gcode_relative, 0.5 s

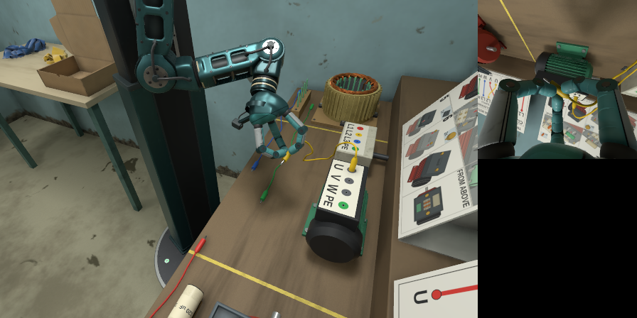R 324 72 944, 65 -5 -76, 9 100 1, 11, tips 0 -11 132, 14 8 136, -13 8 136. Base. Camera 627 -317 1355, -59 47 -65, 65 76 -5

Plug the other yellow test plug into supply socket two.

G91 G1 X-8.5 Y92.0 Z23.8 A34.0 B-0.8 C-17.2 S0.0
